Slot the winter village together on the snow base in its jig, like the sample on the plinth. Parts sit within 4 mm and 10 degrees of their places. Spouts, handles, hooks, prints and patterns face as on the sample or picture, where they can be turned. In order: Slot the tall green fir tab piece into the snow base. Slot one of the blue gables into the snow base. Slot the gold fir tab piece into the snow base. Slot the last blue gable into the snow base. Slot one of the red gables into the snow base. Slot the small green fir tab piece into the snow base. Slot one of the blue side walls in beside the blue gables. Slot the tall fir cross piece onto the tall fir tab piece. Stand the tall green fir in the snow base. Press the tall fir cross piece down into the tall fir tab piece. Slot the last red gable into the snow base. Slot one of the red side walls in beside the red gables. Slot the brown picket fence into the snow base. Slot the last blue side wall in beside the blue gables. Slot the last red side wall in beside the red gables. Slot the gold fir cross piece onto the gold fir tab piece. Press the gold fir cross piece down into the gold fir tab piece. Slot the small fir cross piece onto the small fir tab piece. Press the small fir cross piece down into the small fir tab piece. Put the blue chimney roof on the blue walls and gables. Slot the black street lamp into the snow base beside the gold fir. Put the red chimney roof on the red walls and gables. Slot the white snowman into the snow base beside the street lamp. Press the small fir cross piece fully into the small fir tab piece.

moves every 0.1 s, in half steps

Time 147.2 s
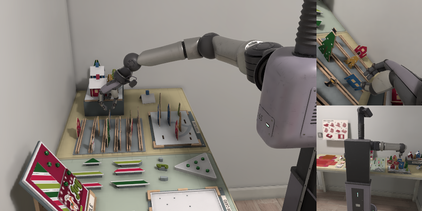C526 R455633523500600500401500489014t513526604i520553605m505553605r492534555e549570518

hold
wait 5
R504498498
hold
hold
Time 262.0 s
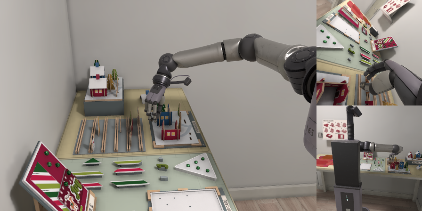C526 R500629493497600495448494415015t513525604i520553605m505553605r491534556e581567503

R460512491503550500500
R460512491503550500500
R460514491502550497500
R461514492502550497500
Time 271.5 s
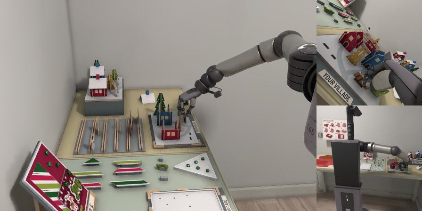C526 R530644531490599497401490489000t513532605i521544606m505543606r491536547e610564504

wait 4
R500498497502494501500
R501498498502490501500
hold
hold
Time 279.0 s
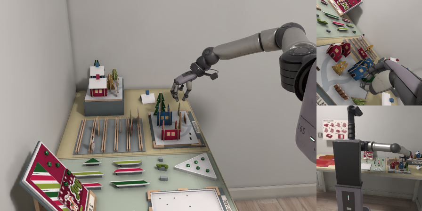C526 R524626532490599498402490484014t512526605i520553606m505553605r491534555e610558503

R445476494501502496500
R425476495502502494500
R402484495502504494500
R386492493503504492500
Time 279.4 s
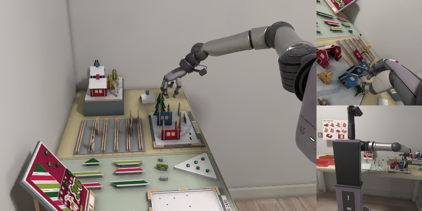C526 R513623531493600498401493486014t512526605i520553606m505553605r491534555e602557505

R376504494501504491500
R375512491501504491500
R384522492500506493500
R397530492502504494500
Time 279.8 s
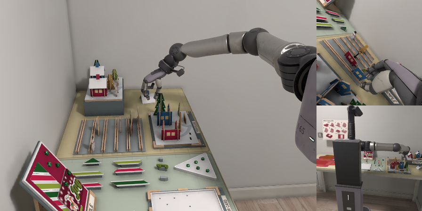C526 R494626531498600499401498488014t512526605i520553606m505553605r491534555e585563505

R416534493504504495500
R432534495
R454534496502502497500
R472532497
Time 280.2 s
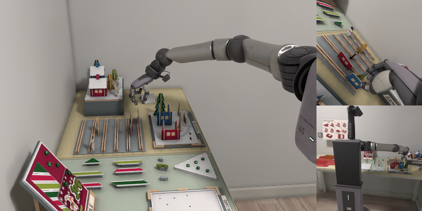C526 R484631530500600500401500489014t512526605i520553606m505553605r491534555e571568502

R487524498
hold
R500504497
hold
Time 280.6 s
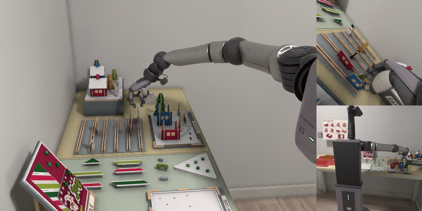C526 R483634530500600500401500489014t512526605i520553606m505553605r491534555e568570501

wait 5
R502496497
hold
hold
hold
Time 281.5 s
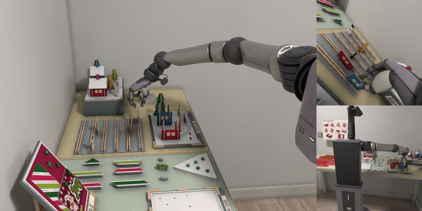C526 R483634530500600500401500489014t512526605i520553606m505553605r491534555e568570501

R500504497
R500512497
R500524497
R500530497
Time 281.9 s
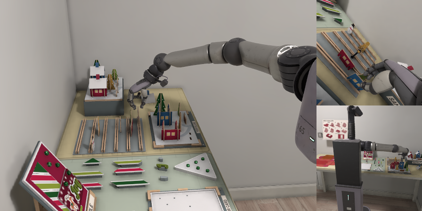C526 R483636530500600500401500489014t512526605i520553606m505553605r491534555e568570501

R501528498
R501522498
hold
hold
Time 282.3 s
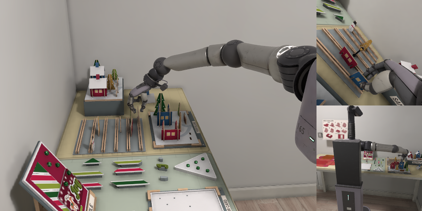C526 R483639530500600500401500489014t512526605i520553606m505553605r491534555e566572500

hold
hold
hold
Rt500506500i500493500m500495500
hold
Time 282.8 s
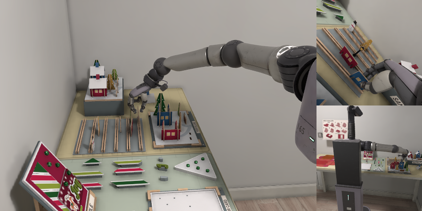C526 R483640530500600500401500489009t512528605i520550606m505550606r491534555e566572500

Rt500506500i500492499m500494500
Rt500506500i499493499m500494500
Rt500506500m500494500
Rt501504498i499498499m500499499
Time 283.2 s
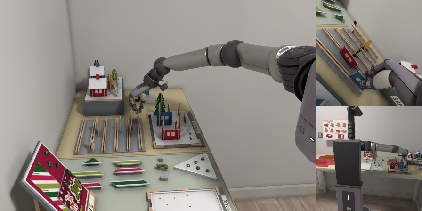C526 R483639530500600500401500489000t512532606i520544606m506545606r491534555e566572500

Rt501507497i499497498m500499498r500500498
hold
Rt501509498i499494499m499495499r500500497
Rt501508498
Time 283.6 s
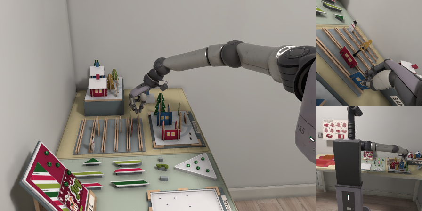C526 R483640530500600500401500489000t512533605i520545606m505545606r491534553e566572500

hold
R501490498500502500500t501512496i498493497m500495497r500500498
R504476498500504500500t501516494i498492497m500494496r500500498
R508460499499514502500r500500498
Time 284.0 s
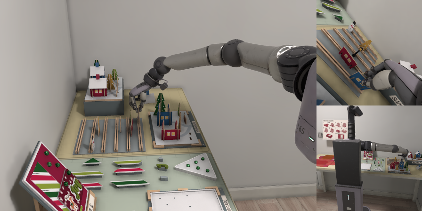C526 R483638530500600500400500490000t512533605i521544606m505544605r491534550e567571500

R517448497500528503500r500501498
R523444499500540503500r500501498
R528446498500548503500
R530450500500550503500
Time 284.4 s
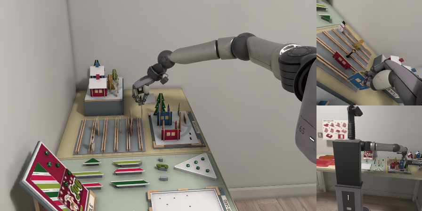C526 R486630530499600500401499511000t512533605i521543606m506545605r491535548e575567503

R530454500500552503500t502515494m499493497r500501499
R530456500500554503500
R530456500500554503500
R529456501500554503500
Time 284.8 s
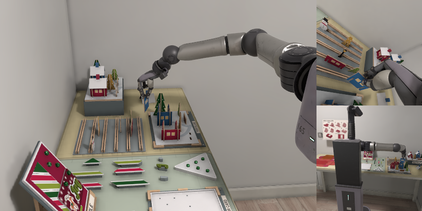C526 R491623531498600501407498538000t512533605i521543606m505545606r491536548e584563505

R529456501500554503500
R529458501500554503500e527484500
R530460500500554503500e523484499
R530464500500554503500
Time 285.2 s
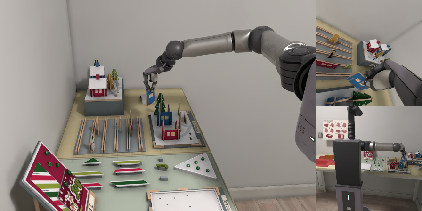C526 R496617531497600501422497563000t512533605i521543606m505545606r491536548e588561505

R530468500500554503500
R529472501500554503500
R529476501502554501500
R530480500502554501500
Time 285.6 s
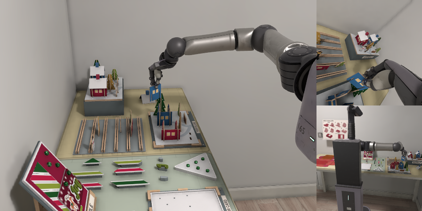C526 R500613531497600503443496582000t512533605i521543606m505545606r491536548e590560505

R528486498502554501500
R528492498502552501500t503515495i497492497m499492496r500501499
R528498498502552501500
R530506500503550500500
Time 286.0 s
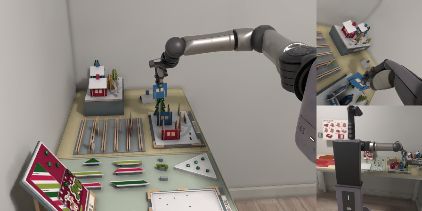C526 R505612532497600504469495595000t512533605i520543606m505545606r491537547e590560505

R527520500503548500500
R520528500503538500500
R513534499502526501500
R507530498500512500500
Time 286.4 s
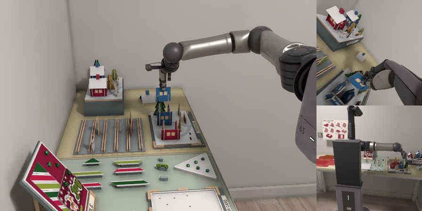C526 R508617532498600506488494599000t512533605i520543606m505544606r491537547e587561505

hold
hold
hold
hold
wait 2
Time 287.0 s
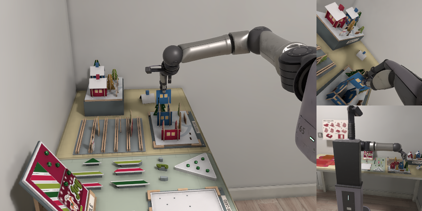C526 R508618532498600505489494599000t512533605i520543606m505544606r491537547e587562505

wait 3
R500500497502508501500
R500502497502514504500
R500508497502514504500
R500510497
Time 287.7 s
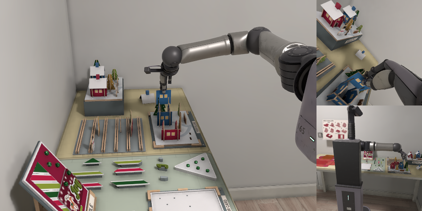C526 R508619532497600506494494600000t512533605i520543606m505544606r491537547e586562505

R501510498
R501504498500502500500
hold
hold
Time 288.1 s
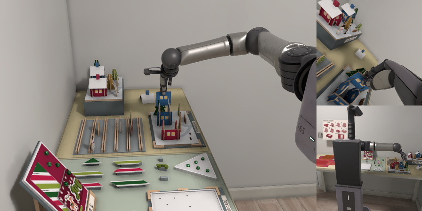C526 R508620532497600506496494600000t512533605i520543606m505544606r491537547e585562505

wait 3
R501500498
hold
R501504498
R500506497
R500510497
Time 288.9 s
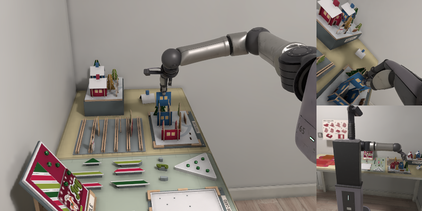C526 R508621532497600506496494600000t512533605i520543606m505544606r491537547e585562505

R500512497
R500514497
R501516498
R501518498t502515494m500494497
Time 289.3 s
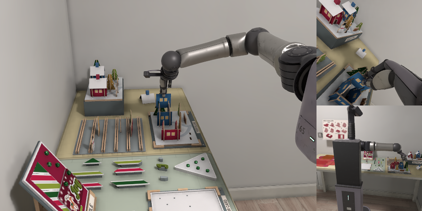C526 R508623532497600506496494600000t512533605i520543606m505544606r491537547e585563505

R501520498
R500520497
R500518497
R500514497
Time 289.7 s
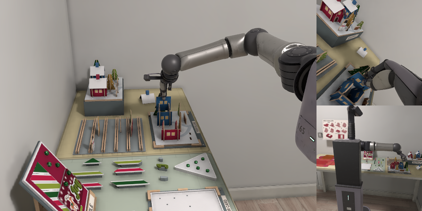C526 R508626532497600506496494600000t512533605i520543606m505545606r491537547e584563505

hold
hold
hold
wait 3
R500502497
